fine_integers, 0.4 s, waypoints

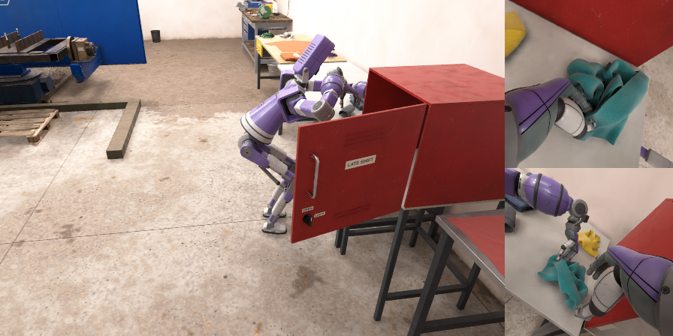R 399 -177 1022, 5 2 -100, 96 29 5, 62, tips 15 8 125, 21 85 125, 4 85 126, -13 86 122. L 528 -45 852, -78 -7 -62, -53 59 61, 2, tips 16 -41 122, 20 -58 125, 4 -58 124, -12 -54 121. Base. Camera -40 -2205 1742, -5 87 -50, 100 6 0
39888,-17702,102238,18571,24976,708,6181,1494,840,12462,2110,8545,12544,389,8496,12560,-1258,8557,12173,52768,-4523,85155,10632,-20034,-4252,236,1580,-4062,12205,2047,-5764,12468,362,-5831,12444,-1250,-5369,12118,0,0,0

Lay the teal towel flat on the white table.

39881,-17690,102246,18569,24976,708,6219,1501,875,12459,2106,8537,12544,393,8444,12563,-1254,8537,12174,53046,-2608,91463,14309,-21880,-613,46,1733,-5397,11678,2002,-4669,12064,420,-5396,12251,-1251,-5359,12110,-2,9,1
